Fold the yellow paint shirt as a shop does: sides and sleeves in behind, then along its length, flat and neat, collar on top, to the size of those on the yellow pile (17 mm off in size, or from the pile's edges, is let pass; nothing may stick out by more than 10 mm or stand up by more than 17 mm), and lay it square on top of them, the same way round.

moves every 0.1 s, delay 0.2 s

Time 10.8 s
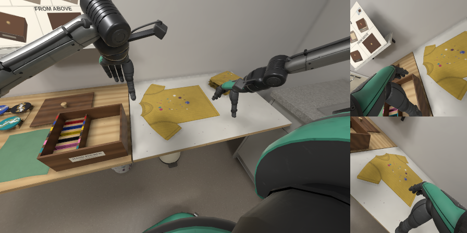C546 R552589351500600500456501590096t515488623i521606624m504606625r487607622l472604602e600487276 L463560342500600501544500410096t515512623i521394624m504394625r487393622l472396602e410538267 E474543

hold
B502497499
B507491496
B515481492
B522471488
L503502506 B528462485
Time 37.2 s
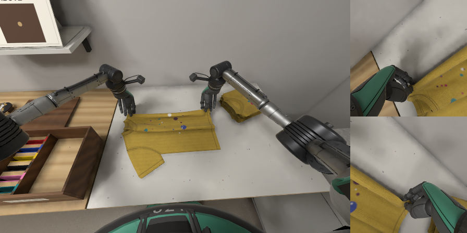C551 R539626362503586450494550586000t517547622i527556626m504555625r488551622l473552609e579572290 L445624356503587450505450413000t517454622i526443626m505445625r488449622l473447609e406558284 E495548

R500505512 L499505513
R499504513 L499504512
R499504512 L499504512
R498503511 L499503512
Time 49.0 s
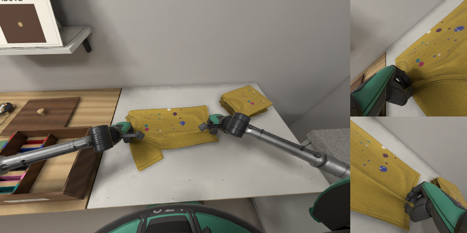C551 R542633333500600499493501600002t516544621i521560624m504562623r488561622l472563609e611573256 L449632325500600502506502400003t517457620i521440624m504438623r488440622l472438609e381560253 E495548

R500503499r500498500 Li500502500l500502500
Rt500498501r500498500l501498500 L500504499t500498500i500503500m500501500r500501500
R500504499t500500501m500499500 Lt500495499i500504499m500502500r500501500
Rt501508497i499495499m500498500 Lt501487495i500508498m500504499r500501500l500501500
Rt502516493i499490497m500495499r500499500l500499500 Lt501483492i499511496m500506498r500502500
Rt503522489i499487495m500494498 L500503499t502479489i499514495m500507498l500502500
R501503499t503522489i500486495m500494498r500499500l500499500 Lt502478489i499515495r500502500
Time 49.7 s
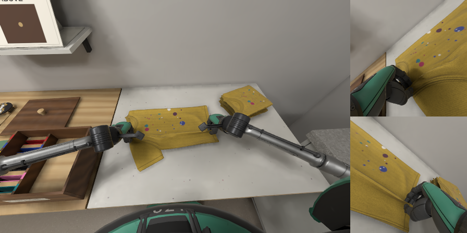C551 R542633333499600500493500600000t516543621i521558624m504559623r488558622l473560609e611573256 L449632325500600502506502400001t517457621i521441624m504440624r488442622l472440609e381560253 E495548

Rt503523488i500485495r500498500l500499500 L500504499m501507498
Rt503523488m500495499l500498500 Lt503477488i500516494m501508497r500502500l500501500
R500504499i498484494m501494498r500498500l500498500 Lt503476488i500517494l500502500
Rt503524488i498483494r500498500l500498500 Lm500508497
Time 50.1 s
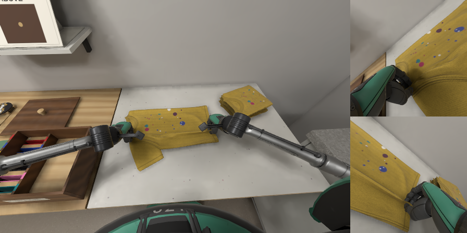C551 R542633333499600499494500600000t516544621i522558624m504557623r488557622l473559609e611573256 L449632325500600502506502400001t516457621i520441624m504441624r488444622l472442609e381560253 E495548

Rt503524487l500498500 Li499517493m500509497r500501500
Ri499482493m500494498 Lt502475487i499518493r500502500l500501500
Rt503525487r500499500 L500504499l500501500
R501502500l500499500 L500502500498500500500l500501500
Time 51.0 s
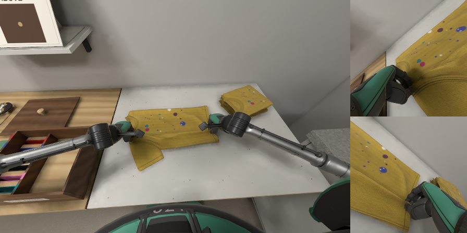C551 R542631333500600499493501600000t515545622i519559625m504556624r488553622l472555609e611572256 L449630325500600499507499400000t518457622i523442625m504442625r488447622l472445609e381559253 E495548

R500486504 L499487504
R500486504 L499486505
R500485505 L499485506
R500484506 L500484506
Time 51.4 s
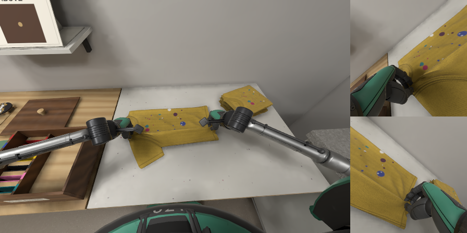C551 R542626335500600499493501600000t516546621i522558625m504556624r488552622l472554609e611571258 L449625327500600499507499400000t518457622i523442625m504442625r488447622l472445609e381558254 E495548

R500483506 L500483506
R500482507 L500483507
R500482508 L499483508
R499482510 L499482510
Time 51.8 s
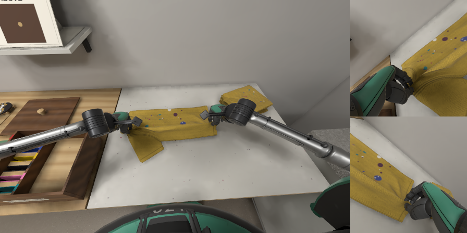C551 R542619337500600499493501600000t516546621i522558625m504556624r488552622l472554609e611570260 L449618329500600499507499400000t518457622i523442625m504442625r488447622l472445609e381556255 E495548

R499482511 L499481511
R499481512 L499482511
R500482512 L499482513
R500482513 L498483513
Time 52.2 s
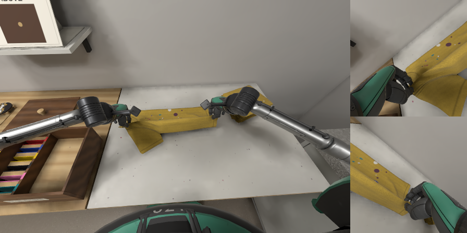C551 R542612341500600499493501600000t516546621i522558625m504556624r488552622l472554609e610570263 L448611333500600499507499400000t518457622i523442625m504442625r488447622l472445609e381554257 E495548

R499483513 L498483514e502492509
R499483514 L499483514
R499484514 L499484515
R499484515 L499484515
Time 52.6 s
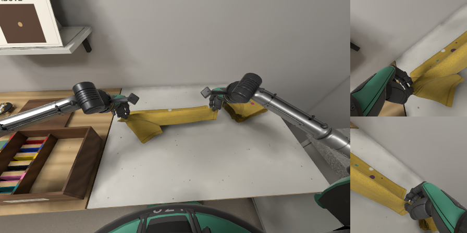C551 R542605346500600499493501600000t516546621i522558625m504556624r488552622l472554609e607569268 L448604339500600499507499400000t518457622i523442625m504442625r488447622l472445609e382551261 E495548

R499485516 L499485516
R499486516 L499486516
R499487516 L498488516500500501500
R499489516 L499489517
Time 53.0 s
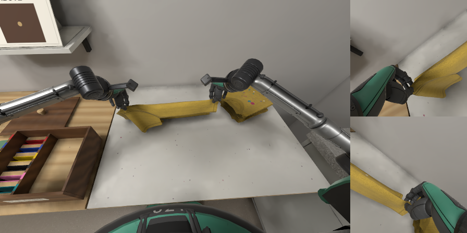C551 R541598354500600499493501600000t516546621i522558625m504556624r488552622l472554609e604569273 L447597346500600499507499400000t518457622i523442625m504442625r488447622l472445609e384550264 E495548

R499491516 L499491516
R499492515 L499492515
R499493514 L499493515
R499494514 L499494514
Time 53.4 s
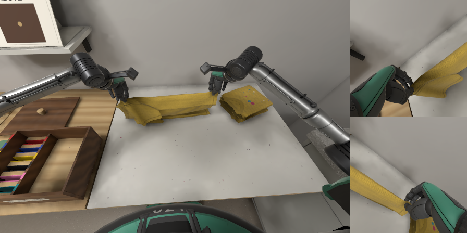C551 R541594359500600499493501600000t516546621i522558625m504556624r488552622l472554609e600569278 L447593351500600499507499400000t518457622i523442625m504442625r488447622l472445609e386549268 E495548

R499495513 L499495513
R499495513 L499496513
R499496512 L499496512
R499497511 L499497511
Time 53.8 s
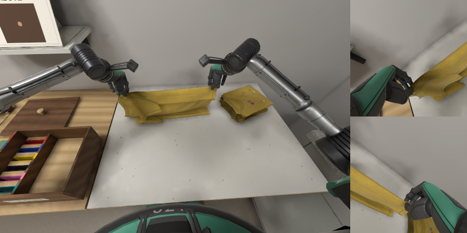C551 R540592365500600499493501600000t516546621i522558625m504556624r488552622l472554609e597568281 L447591357500600499507499400000t518457622i523442625m504442625r488447622l472445609e389549272 E495548

R499498509 L499498510
R500498508 L500498508
L499499505
R500499502
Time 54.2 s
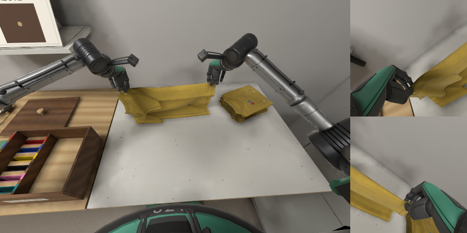C551 R540591369500600499493501600000t516546621i522558625m504556624r488552622l472554609e595568284 L446590362500600499507499400000t518457622i523442625m504442625r488447622l472445609e391549274 E495548

hold
hold
hold
hold
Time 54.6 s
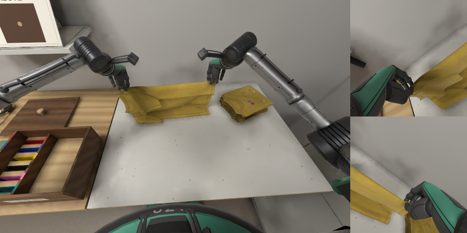C551 R540591371500600499493501600000t516546621i522558625m504556624r488552622l472554609e595567284 L446590363500600499507499400000t518457622i523442625m504442625r488447622l472445609e391549274 E495548

hold
hold
hold
hold
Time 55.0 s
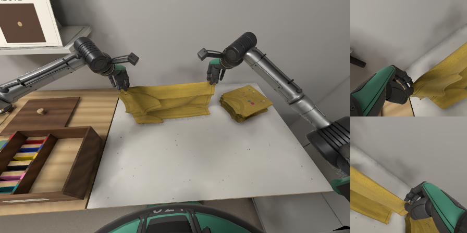C551 R540591371500600499493501600000t516546621i522558625m504556624r488552622l472554609e595567284 L446590363500600499507499400000t518457622i523442625m504442625r488447622l472445609e391549274 E495548

hold
R500496498 L500496498501501500500
R500493496501501500500 L500492497
R500489495 L500489496
R501488494e504494500 L501488495
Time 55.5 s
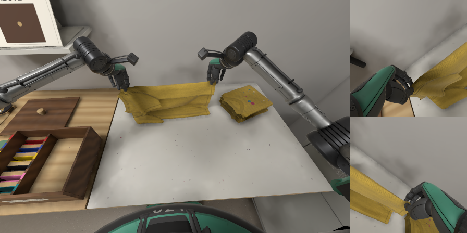C551 R540589370500600500494500600000t516546621i522558625m504556624r488552622l472554609e595567284 L446589362500600500506500400000t518457622i523442625m504442625r488447622l472445609e390549273 E495548

R501486494e504493501 L501487494
R501486493e504494501 L500486494
R500485492 L500485493
R500484492 L500483492e496491498
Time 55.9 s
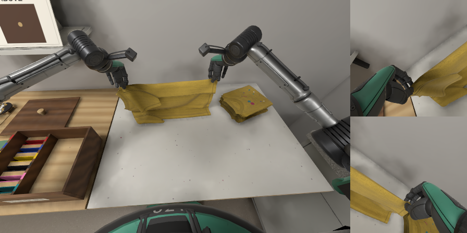C551 R540584367500600500494500600000t516546621i522558625m504556624r488552622l472554609e596565284 L446583360500600500506500400000t518457622i523442625m504442625r488447622l472445609e389547273 E495548

R501483491 L501483490
R501482489 L501482490
R501482488 L501482489
R501481487 L500481488
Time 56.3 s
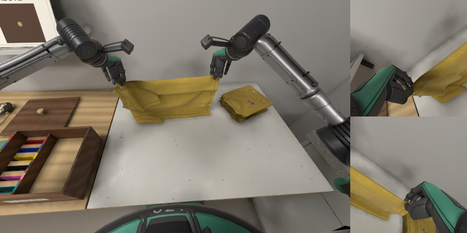C551 R541578364500600500494500600000t516546621i522558625m504556624r488552622l472554609e598563284 L447577356500600500506500400000t518457622i523442625m504442625r488447622l472445609e388544272 E495548

R501480486 L501481486
R501480485499500500500 L500480486
R501481484 L501480485
R501481483 L501480484
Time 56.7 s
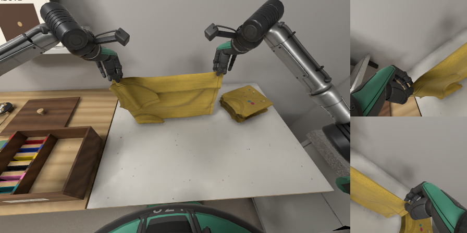C551 R541570358500600500494500600000t516546621i522558625m504556624r488552622l472554609e599561284 L447569351500600500506500400000t518457622i523442625m504442625r488447622l472445609e386542270 E495548

R501481482 L501481483
R501481482 L501482482
R501481481 L501482481
R501482481 L501482481
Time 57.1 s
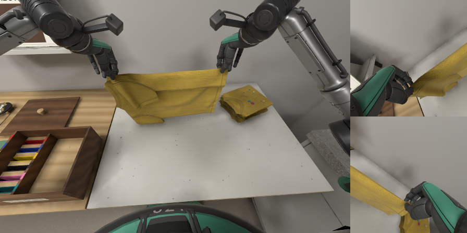C551 R541562351500600500494500600000t516546621i522558625m504556624r488552622l472554609e601559284 L447562344500600500506500400000t518457622i523442625m504442625r488447622l472445609e384539268 E495548

R502483480e509487497 L501483481
R502483480e513482496 L502483481
R502484480e514480495 L501484480e495491494
R501485479e513481494 L501485480
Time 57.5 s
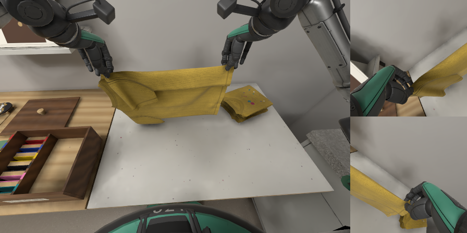C551 R542554342500600500494500600000t516546621i522558625m504556624r488552622l472554609e604554283 L448554335500600500506500400000t518457622i523442625m504442625r488447622l472445609e382536266 E495548

R501486480e512481493 L501486481
R501488480e512482492 L501488481
R501491481e509487493 L501491481
R501491481e509488493 L501491482
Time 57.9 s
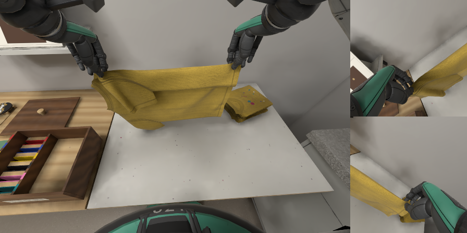C551 R542550334500600500494500600000t516546621i522558625m504556624r488552622l472554609e609546280 L448549327500600500506500400000t518457622i523442625m504442625r488447622l472445609e380533263 E495548

R501491482e509487492 L501492482
R501493483e509490492 L501494483
R501493484 L501493484
R501495485e507493493 L501495485
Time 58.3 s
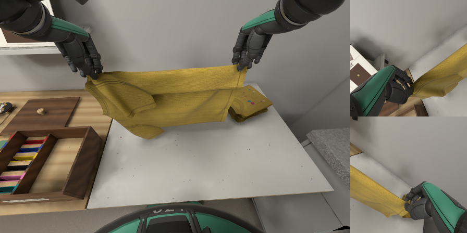C551 R543547327500600500494500600000t516546621i522558625m504556624r488552622l472554609e613541277 L449546321500600500506500400000t518457622i523442625m504442625r488447622l472445609e379532261 E495548

R501495486e507490492 L501495486
R501496487e507491492 L501496488
R501497489 L501497489
R501498491 L500498491
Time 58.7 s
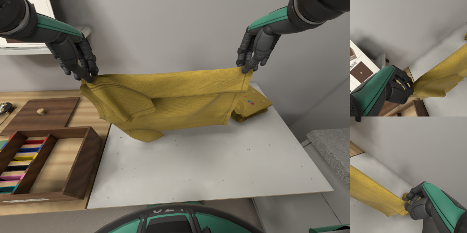C551 R543545322500600500494500600000t516546621i522558625m504556624r488552622l472554609e615538274 L449544315500600500506500400000t518457622i523442625m504442625r488447622l472445609e378531259 E495548

R500498494 L500498494
L500499498
hold
hold
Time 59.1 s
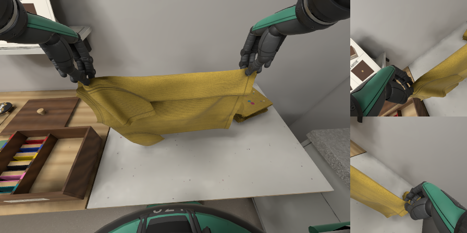C551 R543544319500600500494500600000t516546621i522558625m504556624r488552622l472554609e616537273 L449543312500600500506500400000t518457622i523442625m504442625r488447622l472445609e378530258 E495548

hold
hold
hold
hold
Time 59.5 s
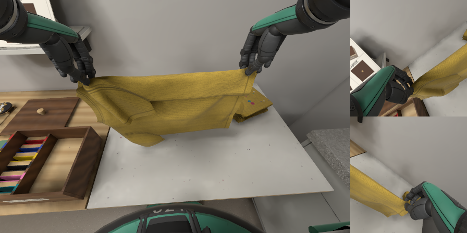C551 R543544319500600500494500600000t516546621i522558625m504556624r488552622l472554609e616537273 L449543313500600500506500400000t518457622i523442625m504442625r488447622l472445609e378530258 E495548

hold
hold
hold
hold
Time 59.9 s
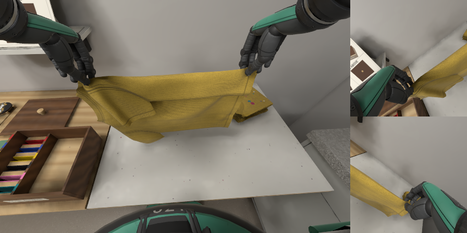C551 R543544319500600500494500600000t516546621i522558625m504556624r488552622l472554609e616537273 L449543313500600500506500400000t518457622i523442625m504442625r488447622l472445609e378530258 E495548

hold
hold
hold
hold
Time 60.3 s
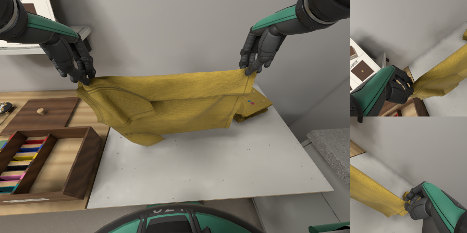C551 R543544319500600500494500600000t516546621i522558625m504556624r488552622l472554609e616537273 L449543313500600500506500400000t518457622i523442625m504442625r488447622l472445609e378530258 E495548

hold
hold
hold
hold
hold
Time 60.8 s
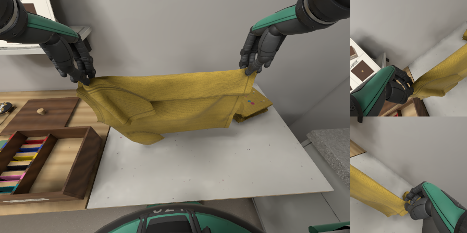C551 R543544319500600500494500600000t516546621i522558625m504556624r488552622l472554609e616537273 L449543313500600500506500400000t518457622i523442625m504442625r488447622l472445609e378530258 E495548

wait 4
R501502500 L500502500
R501505501501499500500 L500505500500499500500
R501507501 L500507501
R501507502 L500507501
R500508503 L500508502
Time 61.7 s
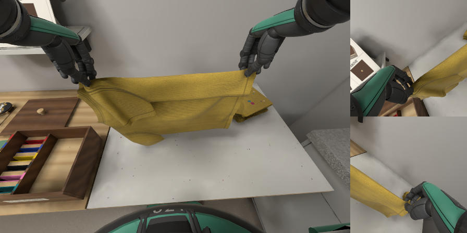C551 R543546319500600500493500600000t516546621i522558625m504556624r488552622l472554609e617538271 L449545313500600500507500400000t518457622i523442625m504442625r488447622l472445609e378531258 E495548

R499509503 L500508503
R499509504 L500508505
R500508505 L500508505
R500508507 L499508507
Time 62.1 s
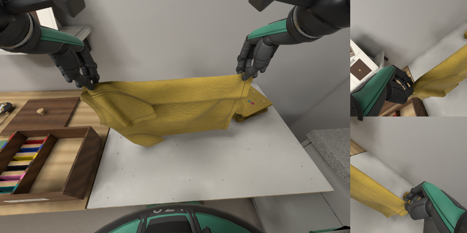C551 R543549321500600500493500600000t516546621i522558625m504556624r488552622l472554609e617539270 L449549314500600500507500400000t518457622i523442625m504442625r488447622l472445609e377532258 E495548

R500507508 L499508508
R499506511 L499507511
R499506513 L499506512
R499506513 L499505513
